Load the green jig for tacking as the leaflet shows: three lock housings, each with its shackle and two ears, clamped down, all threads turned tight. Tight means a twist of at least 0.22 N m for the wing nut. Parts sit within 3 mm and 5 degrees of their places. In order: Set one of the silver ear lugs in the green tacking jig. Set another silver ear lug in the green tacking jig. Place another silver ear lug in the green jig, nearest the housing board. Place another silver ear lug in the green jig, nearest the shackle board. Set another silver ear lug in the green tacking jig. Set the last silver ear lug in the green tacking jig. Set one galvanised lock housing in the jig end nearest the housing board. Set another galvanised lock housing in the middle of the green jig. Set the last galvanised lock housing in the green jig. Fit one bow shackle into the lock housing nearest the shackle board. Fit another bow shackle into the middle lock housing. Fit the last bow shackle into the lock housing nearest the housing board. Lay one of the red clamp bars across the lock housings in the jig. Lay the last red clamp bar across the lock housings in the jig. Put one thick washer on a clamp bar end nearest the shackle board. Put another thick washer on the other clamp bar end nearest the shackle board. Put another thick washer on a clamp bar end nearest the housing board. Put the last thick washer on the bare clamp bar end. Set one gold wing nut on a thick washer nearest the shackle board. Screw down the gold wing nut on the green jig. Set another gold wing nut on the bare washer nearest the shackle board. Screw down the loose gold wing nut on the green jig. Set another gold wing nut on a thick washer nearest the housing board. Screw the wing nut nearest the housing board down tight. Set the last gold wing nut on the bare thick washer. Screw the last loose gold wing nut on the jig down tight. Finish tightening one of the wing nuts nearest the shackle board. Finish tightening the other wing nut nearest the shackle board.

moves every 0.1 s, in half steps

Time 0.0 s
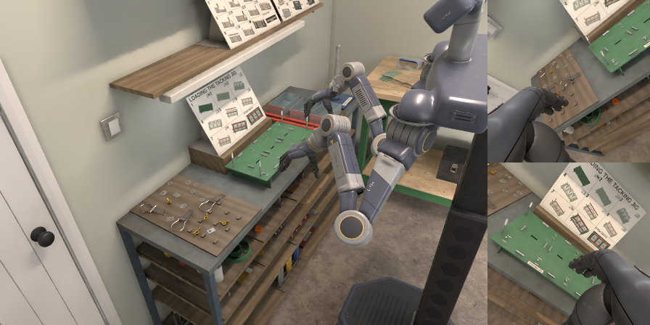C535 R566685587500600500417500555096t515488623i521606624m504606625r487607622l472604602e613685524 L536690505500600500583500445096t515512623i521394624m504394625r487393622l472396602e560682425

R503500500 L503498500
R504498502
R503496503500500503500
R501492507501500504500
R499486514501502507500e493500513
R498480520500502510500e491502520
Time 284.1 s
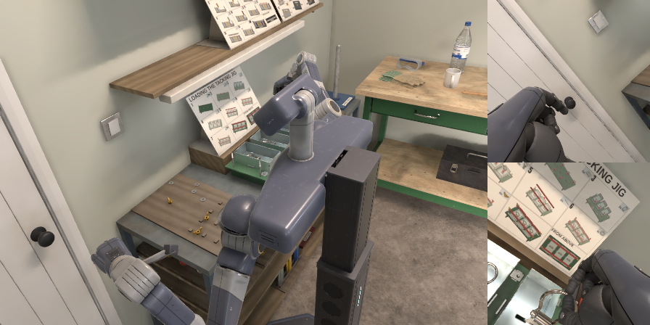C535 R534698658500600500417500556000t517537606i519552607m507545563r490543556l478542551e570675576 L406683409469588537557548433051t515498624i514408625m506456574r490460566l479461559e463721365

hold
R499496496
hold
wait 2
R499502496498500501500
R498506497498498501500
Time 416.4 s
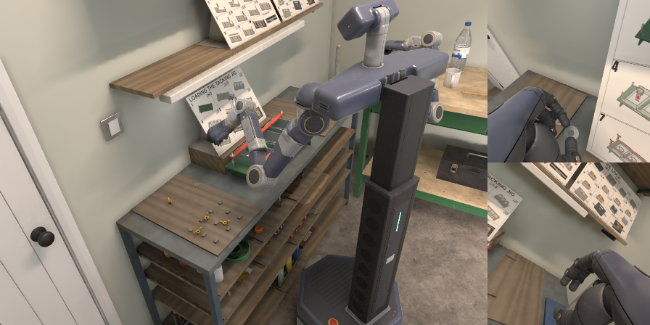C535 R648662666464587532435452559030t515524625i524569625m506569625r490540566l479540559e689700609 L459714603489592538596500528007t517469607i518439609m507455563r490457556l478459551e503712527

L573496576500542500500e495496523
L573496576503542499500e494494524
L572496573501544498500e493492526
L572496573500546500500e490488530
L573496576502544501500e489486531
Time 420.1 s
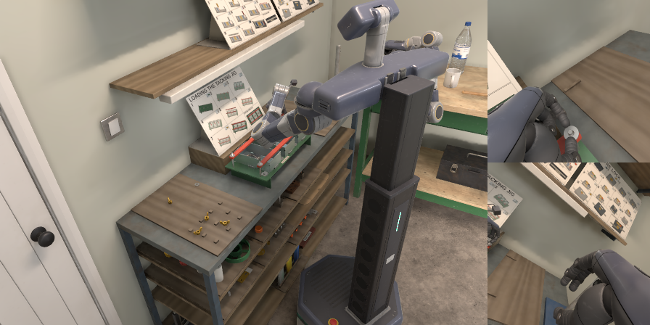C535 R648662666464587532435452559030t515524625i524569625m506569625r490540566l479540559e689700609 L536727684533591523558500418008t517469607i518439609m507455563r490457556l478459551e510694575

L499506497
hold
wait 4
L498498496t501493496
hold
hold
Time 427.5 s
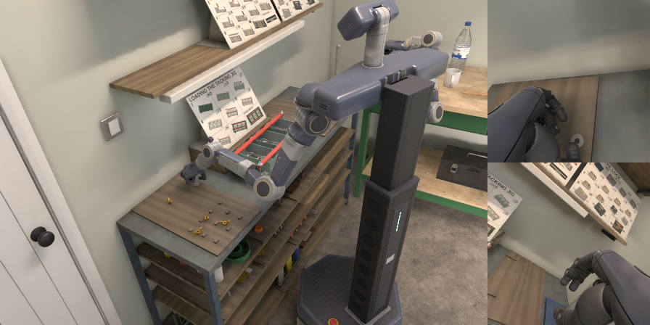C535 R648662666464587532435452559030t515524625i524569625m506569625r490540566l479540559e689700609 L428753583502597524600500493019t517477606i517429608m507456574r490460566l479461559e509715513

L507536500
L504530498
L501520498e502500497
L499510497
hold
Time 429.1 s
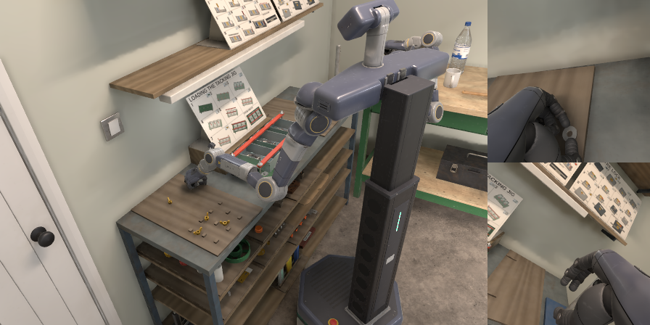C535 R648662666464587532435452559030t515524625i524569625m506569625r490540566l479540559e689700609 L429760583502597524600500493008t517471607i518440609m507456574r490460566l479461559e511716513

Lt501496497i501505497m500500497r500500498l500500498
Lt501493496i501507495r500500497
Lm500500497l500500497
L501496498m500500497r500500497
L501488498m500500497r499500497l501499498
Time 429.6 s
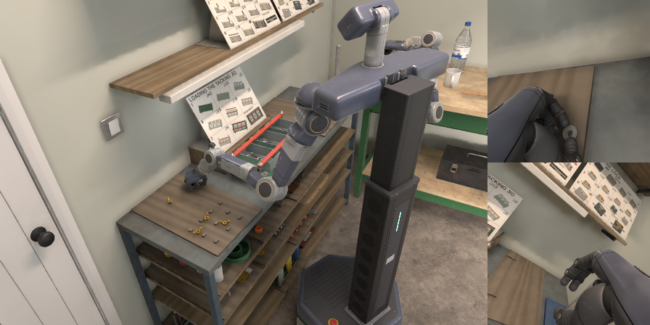C535 R648662666464587532435452559030t515524625i524569625m506569625r490540566l479540559e689700609 L429759583502597524600500493008t517470607i518439608m507456570r491460562l479461556e511716513

L500476500m500500497l501499498
L500466500m500500497r500500497l500499498
L503452499
L507432500m500500497r500499497l500500498
L513414501502502501500e479486491
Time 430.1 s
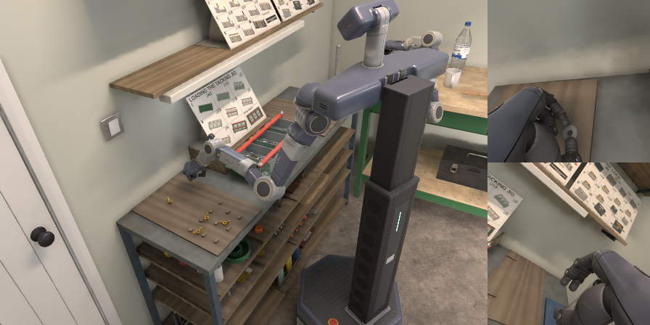C535 R648662666464587532435452559030t515524625i524569625m506569625r490540566l479540559e689700609 L430746584502597524600500493007t517470607i518439608m507456566r490459558l479459553e509714513

L524404506500506500500m500500497r500499498l500499498e475482491
L538402511500508500500e476482496
L553406518500510500500e478484500
L566418523500510500500m500499499r499499499e481486504
L575430527500512500500e485488509
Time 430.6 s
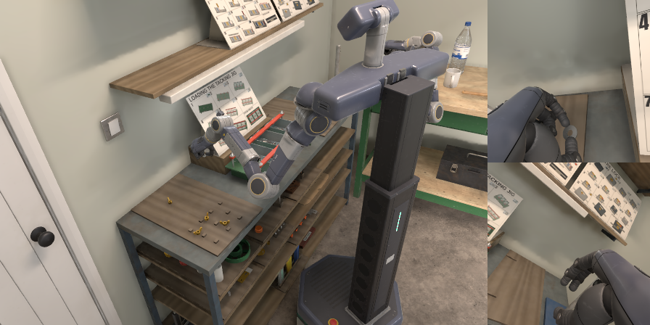C535 R648661666464587532435452559030t515524625i524569625m506569625r490540566l479540559e689700609 L443722589503597524599501485008t517470607i518439608m507455563r490458556l478458552e503710512

L584442533500514500500e487492513
L591454535499514497500e488496518
L595466537499514497500e492498523
L595472540500514500500e493498526
L599480542500516500500e492500531
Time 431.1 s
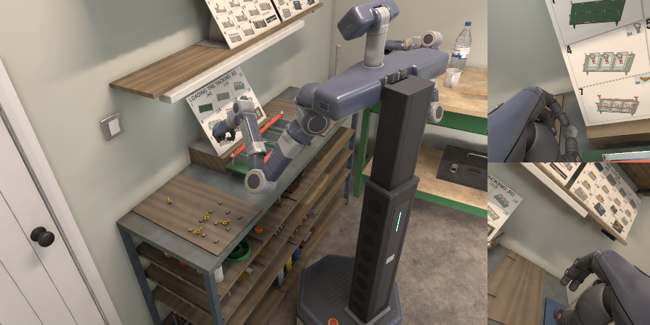C535 R648662666464587532435452559030t515524625i524569625m506569625r490540566l479540559e689700609 L469711599506597523596501472008t517470607i518439608m507455563r490458556l478458551e501709517

L598486544501516498500e493500536
L597490546501516498500e493498541
L597494546500516500500e492496545
L596496547500518500500e494494551
L594496549501518498500e495492556
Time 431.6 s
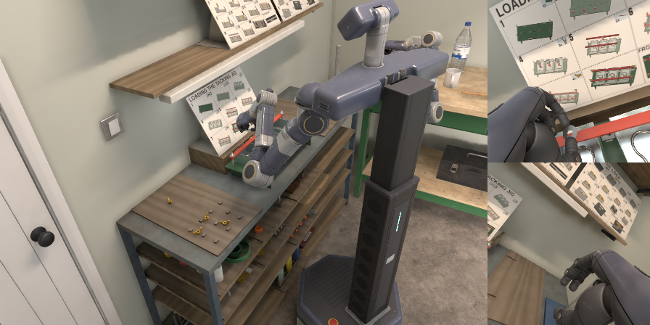C535 R648662666464587532435452559030t515524625i524569625m506569625r490540566l479540559e689700609 L493709611509597522591501459008t517470607i518439608m507455563r490458556l478458551e499709528

L593498551499516497500e496490562
L592500553500516500500e499488568
L593500555500516500500e504488572
L592500557501516498500e508484576
L589500558501516498500e512482577
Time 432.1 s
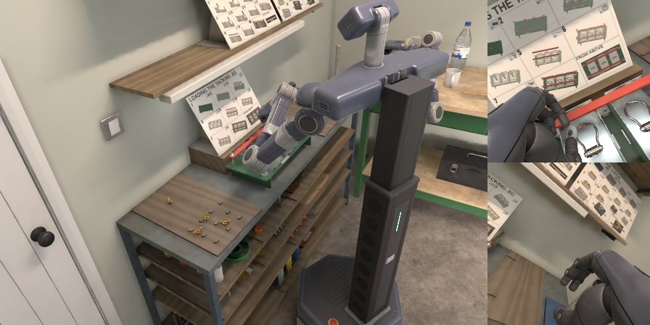C535 R648662666464588532435452559030t515524625i524569625m506569625r490540566l479540559e689700609 L521710628513597520583500445008t517470607i518439608m507455563r490458556l478458551e500705547

L588500559500514500500e518480576
L587500561500514500500e525478576
L586502563501514498500e530478572
L585504564501512498500e535478571
L584506566503510499500e541476569
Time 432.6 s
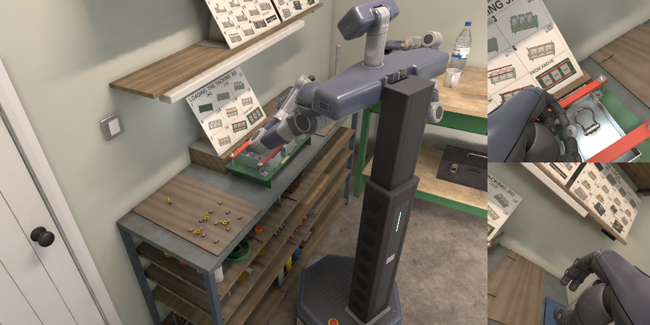C535 R648662666464587532435452559030t515524625i524569625m506569625r490540566l479540559e689700609 L542710644515597518576500436008t517470607i518439608m507455563r490458556l478458551e507699568

L582510565503510499500e545476563
L579512565501510498500e549476558
L571520563e551480550
L560530555502504501500e549486539
L542536539e536496521
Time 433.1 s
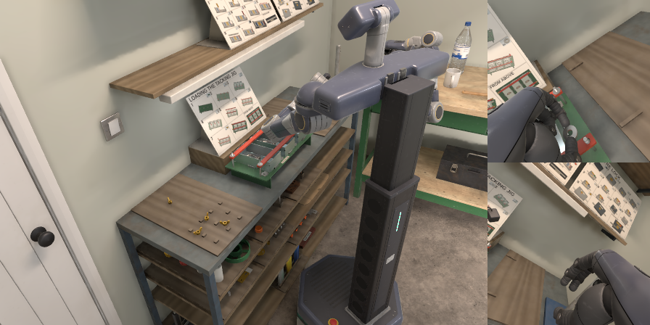C535 R648662667464587532435452559030t515524625i524569625m506569625r490540566l479540559e689700609 L564717663516597516572500430008t517470607i518439608m507455563r490458556l478458551e520693583

L520536517e518506505
L503528502
L499514497
hold
hold
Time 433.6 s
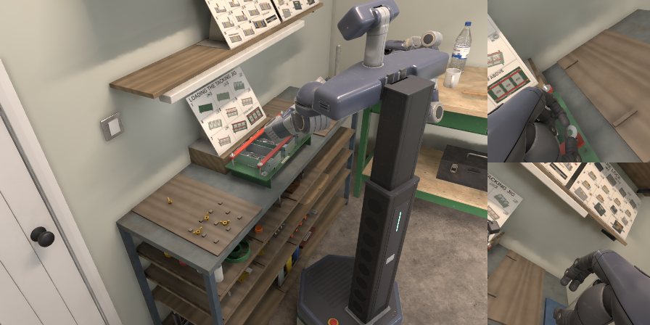C535 R648662666464587532435452559030t515524625i524569625m506569625r490540566l479540559e689700609 L566722664516597517572500430008t517470607i518439608m507455563r490458556l478458551e523695583

hold
L500506493
L498514489
L499510490
hold
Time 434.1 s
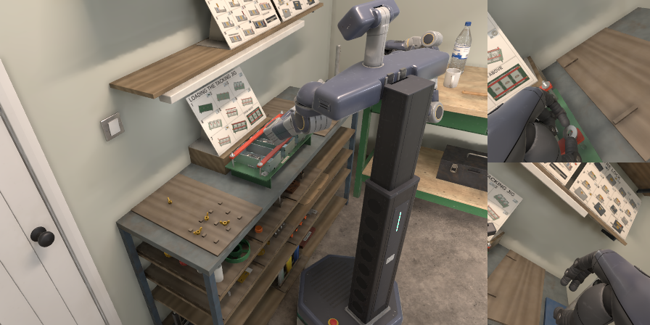C535 R648662666464587532435452559030t515524625i524569625m506569625r490540566l479540559e689700609 L566724663516597517572500430008t517470607i518439608m507455563r490458556l478458551e522696582

L499500497
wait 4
L498498496
hold
hold
hold
L500500496
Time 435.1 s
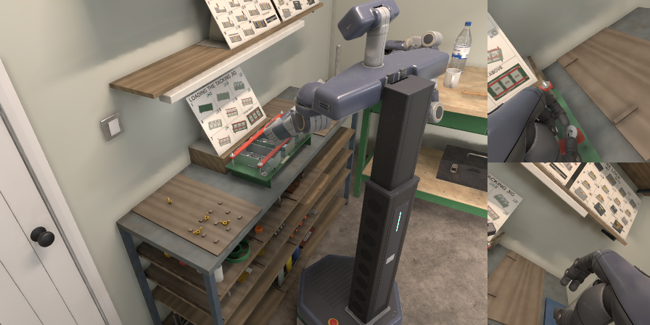C535 R648662666464587532435452559030t515524625i524569625m506569625r490540566l479540559e689700609 L565724663516597517572500430008t517470607i518439608m507455563r490458556l478458551e522696582

hold
hold
L501498498
hold
L499498497
hold
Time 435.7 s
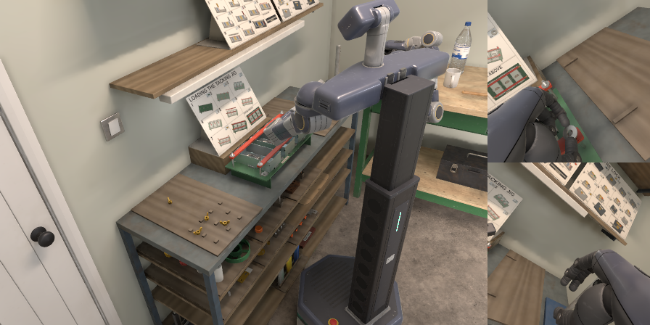C535 R648662666464587532435452559030t515524625i524569625m506569625r490540566l479540559e689700609 L566724663516597517572500430008t517470607i518439608m507455563r490458556l478458551e522696582

L497502498
L496508500t500493496i501508497r500499500l500500499
L497512498
L499512497
L499512497
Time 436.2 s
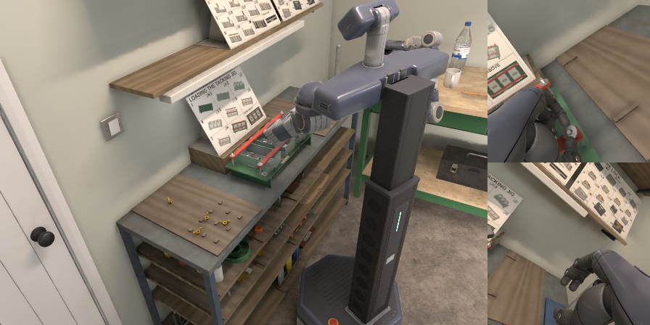C535 R648662666464587532435452559030t515524625i524569625m506569625r490540566l479540559e689700609 L565727663516597517572500430008t517469607i518438609m507455563r490457556l478458551e522697581

L499512497
L499508497
hold
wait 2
Lt500497498i501504498
Lt500501500i500501500
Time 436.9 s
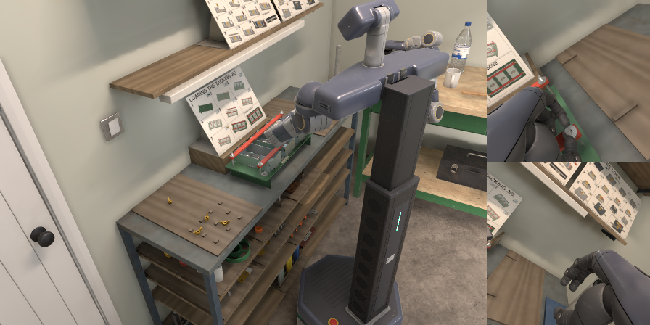C535 R648662666464587532435452559030t515524625i524569625m506569625r490540566l479540559e689700609 L565728663516597517572500430008t517469607i518438609m507455563r490457556l478458551e523698580

Lt500502500i500498500
Lt500503500i500497500
Lt500505500i499493500m500500502r500501501l500501501
Lt500506501i499492499m500501506r500500503
Lt500504500m500502507r500501504l500501504
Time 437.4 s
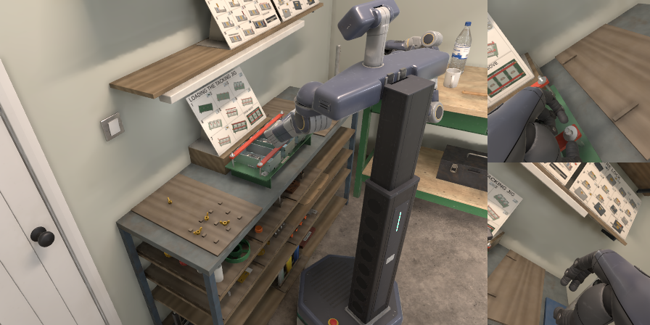C535 R648662666464587532435452559030t515524625i524569625m506569625r490540566l479540559e689700609 L565728663516597517572500430017t517476607i517431608m507456567r490458558l478459552e523698580

Lm500501507r500503505l501501503
Lm499500505r500502506l501501506
Lm499500504
L499494497r500499503l501501504
L499486497r500500502l500500502
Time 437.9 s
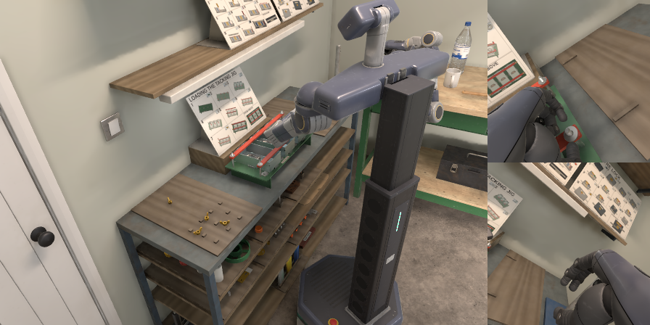C535 R648662666464587532435452559030t515524625i524569625m506569625r490540566l479540559e689700609 L565728663516597517572500430019t517477607i517429608m506457574r490460565l478461558e523698581

L499474497
L499464497l500500501
L490460489499500502500e489482510
L475462477496500502500
L455472463495500504500
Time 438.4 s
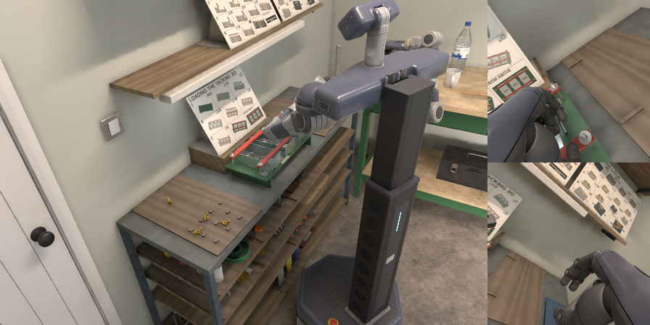C535 R649662667464587532435452559030t515524625i524569625m506569625r490540566l479540559e689700609 L562719660515598516572500430019t517477607i517429608m506457574r490460566l478461560e520695582

L437482450493500507500
L428492442489500510500e456508465
L425498439489500510500e454506461
L425504439488500511500e456508457
L425508439488500511500e459510452
